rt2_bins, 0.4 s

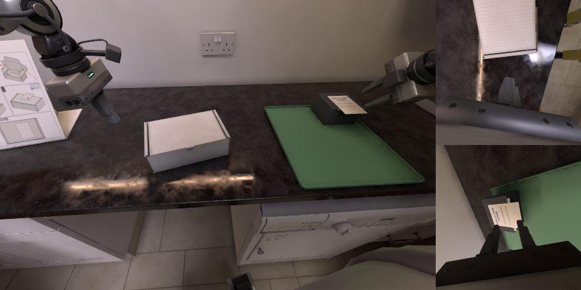R 425 -580 141, 56 -12 -82, -80 17 -57, 36. L 504 144 148, 0 -14 -99, -96 29 -5, 0. Base. Head -15 46. Camera 118 -21 390, 67 -18 -72, -26 -96 0

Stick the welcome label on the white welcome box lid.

0 128 128 108 128 126 129 170 128 128 128 128 128 128 255 128 128 128 128 128
